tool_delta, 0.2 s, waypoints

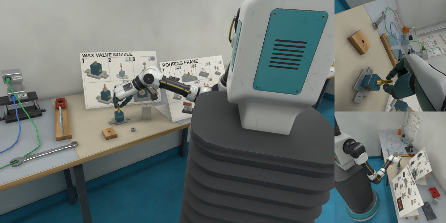R -204 475 925, -38 85 36, -83 -14 -54, 3, tips 15 33 124, 16 57 126, 6 45 63, -10 43 56, -22 42 51. Base. Camera 1382, 2 47 88, 100 -5 0

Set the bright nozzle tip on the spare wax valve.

R500500500500500500518t500489500i499514499m500498505r500497505l500498505 B500500500
